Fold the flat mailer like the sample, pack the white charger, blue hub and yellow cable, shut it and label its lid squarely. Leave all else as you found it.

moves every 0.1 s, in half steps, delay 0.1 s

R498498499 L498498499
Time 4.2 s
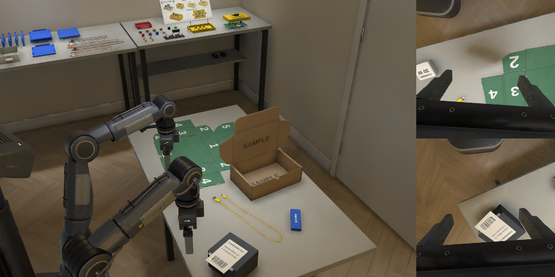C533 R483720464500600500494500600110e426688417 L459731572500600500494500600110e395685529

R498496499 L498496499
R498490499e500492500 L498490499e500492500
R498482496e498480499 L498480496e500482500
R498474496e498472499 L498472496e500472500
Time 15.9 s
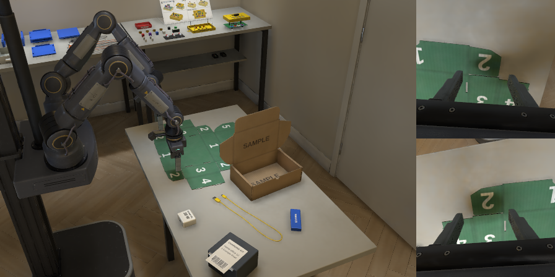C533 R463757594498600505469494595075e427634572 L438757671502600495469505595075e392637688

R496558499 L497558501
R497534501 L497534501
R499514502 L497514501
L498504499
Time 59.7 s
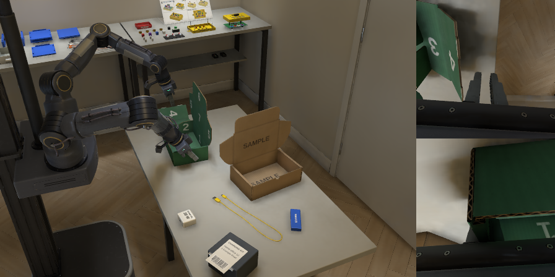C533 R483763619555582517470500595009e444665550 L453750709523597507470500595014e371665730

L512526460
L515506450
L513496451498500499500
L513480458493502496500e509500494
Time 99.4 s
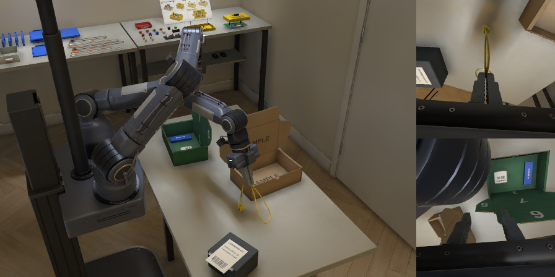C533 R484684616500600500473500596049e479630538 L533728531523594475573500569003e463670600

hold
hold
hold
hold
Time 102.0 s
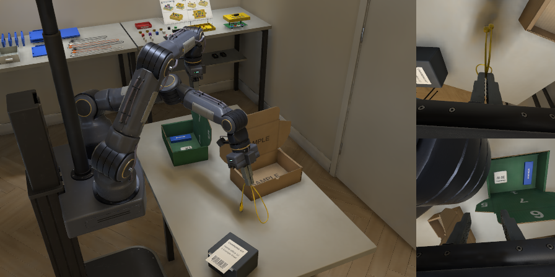C533 R484684616500600500473500596049e458617542 L533728531523594475573500569003e463670600

R517478475502502501500
R530462452503506499500
R541448431503508499500 L498498499
R547438409504510501500
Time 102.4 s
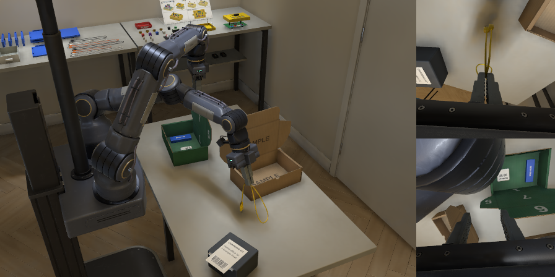C533 R489678609500600501476499597049e458615534 L533728531523594475573500569003e463670600

R551430388504512501500
R545424369504512501500
R527426359503510502500e474486398
R502432357502502501500e464490396
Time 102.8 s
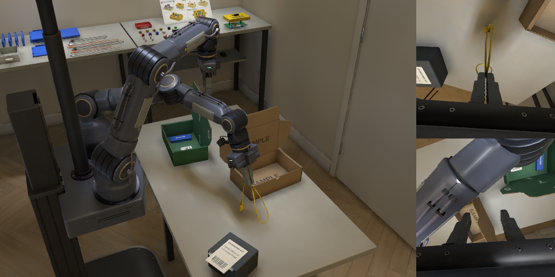C533 R499663584499600505484495599049e453611514 L533728531523594475573500569003e463670600

R480442364499492502500e451494404
R462450378497488501500e442496418
R454458392496488499500e438498432
R453466406494490498500
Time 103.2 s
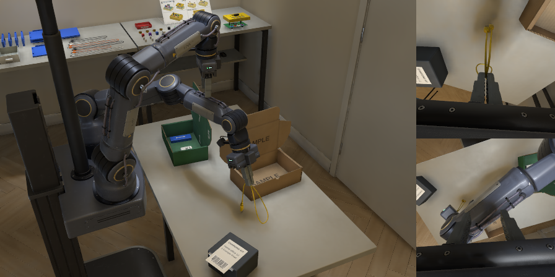C533 R494651556499600506480494598049e440610495 L533728531523594475573500569003e463670600

R453472420492492497500
R458478441492494497500
R469486460493494500500
R480492479
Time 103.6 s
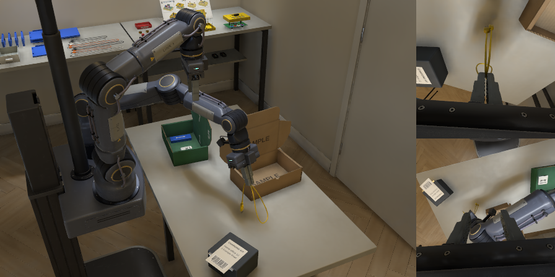C533 R485646540500600501474499597049e430610488 L533728531523594475573500569003e463670600

R490498493
hold
hold
hold
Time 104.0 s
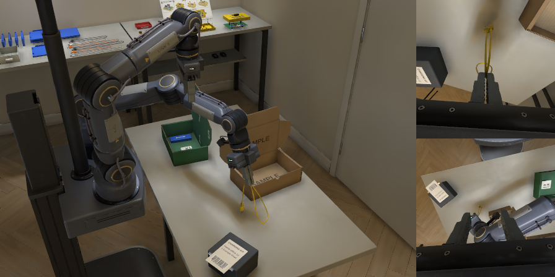C533 R484646538500600500473500596049e429611487 L533728531523594475573500569003e463670600

hold
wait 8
L496496502
L487482513
L474466524
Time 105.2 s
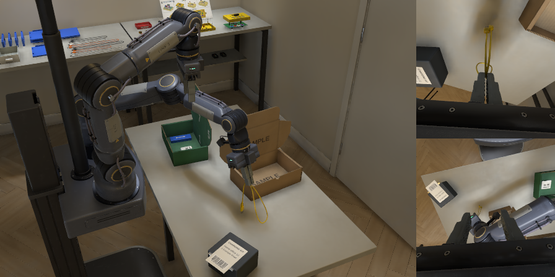C533 R484646538500600500473500596049e429611487 L532727532523594475573500569003e463668602

L457458543502502501500
L439462558503502502500
L432466565505504503500
L429468566507506504500e473458576
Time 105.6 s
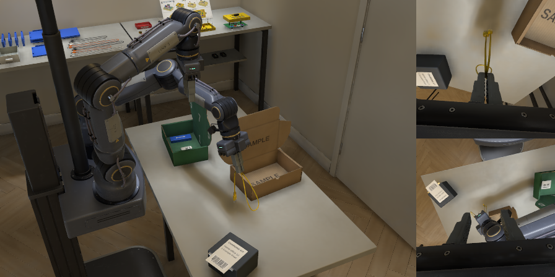C533 R484646538500600500473500596049e429611487 L522719543523594476574499568003e459658617

L428466567508508506500e471464572
L429466570510510507500e466464569
L430466571510510507500e462464564
L433466571508510506500e458464559
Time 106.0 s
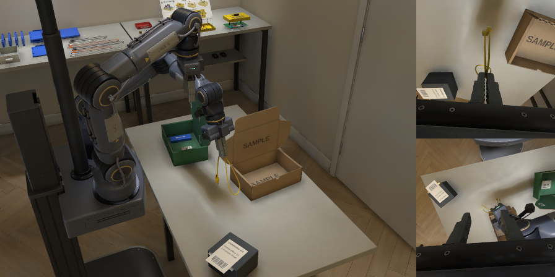C533 R484646538500600500473500596049e429610487 L508712557518597481578498563003e452649632

L433466571508512506500e455468559
L434466569510512507500e453470555
R497498501 L434466574510512507500e449470555
L435466572508512506500e445474553
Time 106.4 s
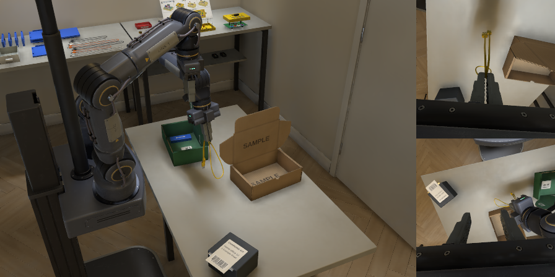C533 R484646538500600500473500596049e429610487 L494705573513598486583497556003e441642645

L438468574507512504500e440476554
L440472578507512504500e437478551
L446478580507512504500e438484550
L451484583507512504500e436488549
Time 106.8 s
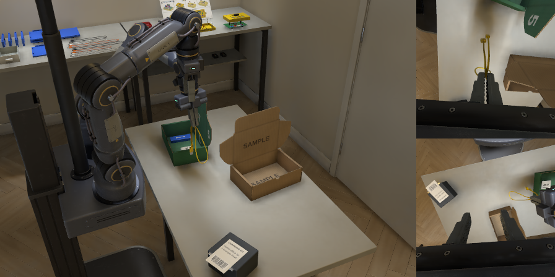C533 R484646538500600500473500596049e429611487 L482700589510599490588496548003e428637656

L454488590507512504500e433492546
L459494590507512504500e433496542
L465500592505512503500e434500540
L469504593505512503500e439504536
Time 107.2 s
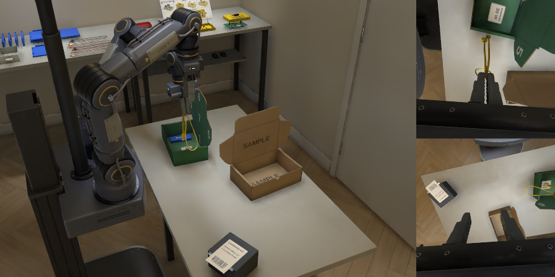C533 R484646538500600500473500596049e429611487 L474698609507600493592497540003e413636666

L472508595507510504500e443506531
L474512596507510504500e445508528
L476514593505510503500e449510526
L478514594505510503500e453512524
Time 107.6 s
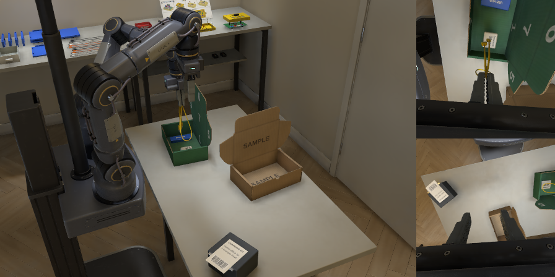C533 R484646538500600500473500596049e429611487 L469701629503600497595498533003e401638673

L477516595504508505500e455512520
L479516589504506505500e460512517
L482520570505504503500e471514514
L489522545504504501500
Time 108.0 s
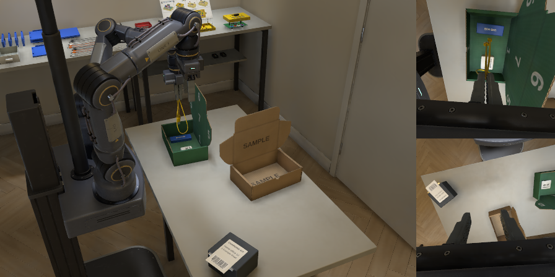C533 R484646538500600500473500596049e429611487 L465705648500600499596500528003e392641677

L495514518
L498504503
hold
hold
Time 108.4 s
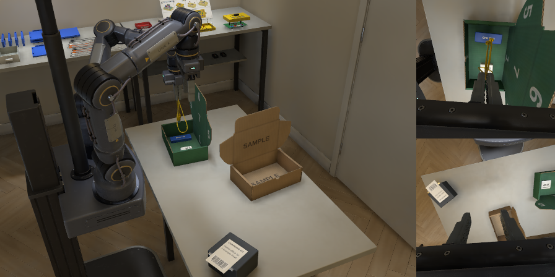C533 R484646538500600500473500596049e429611487 L465707651500600500596500527003e391642678

hold
hold
L499496497
hold
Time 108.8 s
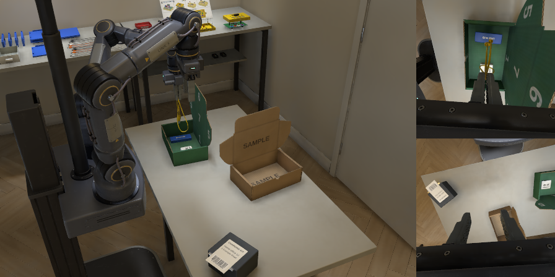C533 R484646538500600500473500596049e429611487 L465707651500600500596500527003e392642678

L499498497
hold
hold
hold
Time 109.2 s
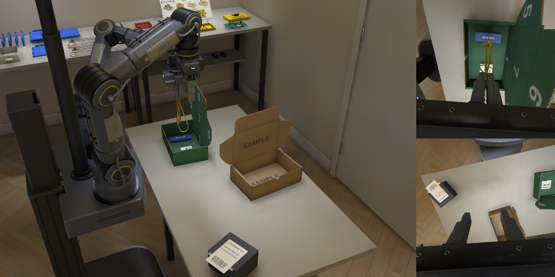C533 R484646538500600500473500596049e429611487 L465707650500600500596500527003e392642678

hold
hold
hold
hold
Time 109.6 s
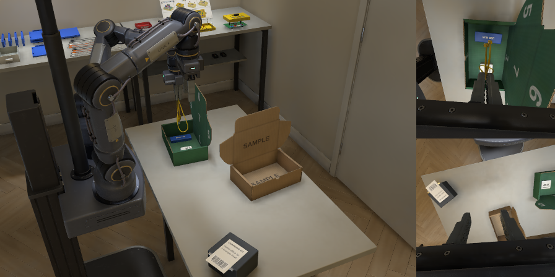C533 R484646538500600500473500596049e429611487 L465707650500600500596500527003e392642678

L498536499
L498572499
L497588501e516540523
L496588499e515544524
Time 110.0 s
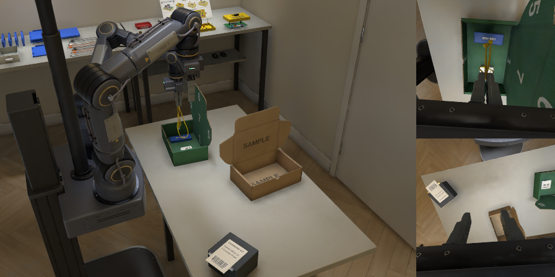C533 R484646538500600500473500596049e429611487 L465719651500600500596500527003e394647681

L496588499
L496584499500500500500
L498570499
L498556499
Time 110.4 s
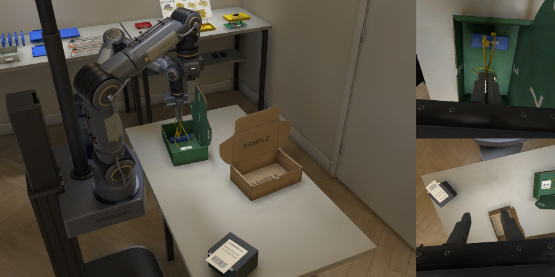C533 R484646538500600500473500596049e429611487 L464737651500600500596500527003e398655684

L498550499e512532511
L498550499e511536512
L498548499
L498548499
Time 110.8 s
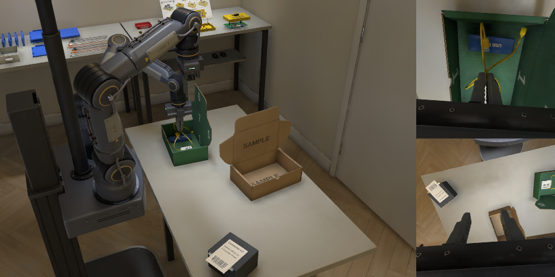C533 R484645538500600500473500596049e429611487 L464748651500600500596500527003e401662686

L498550499
L498546499
L498536499
L498524499e507524504
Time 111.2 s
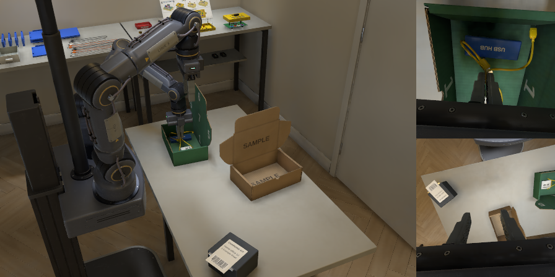C533 R484646538500600500473500596049e429611487 L464758651500600500596500527003e404667687

L500512500
L498508499500500500527
hold
hold
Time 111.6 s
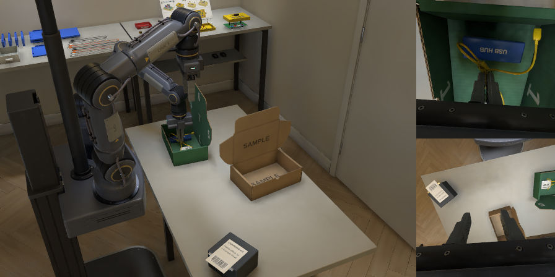C533 R484646538500600500473500596049e429611487 L464761651500600500596500527007e404669688

hold
hold
hold
L500496500
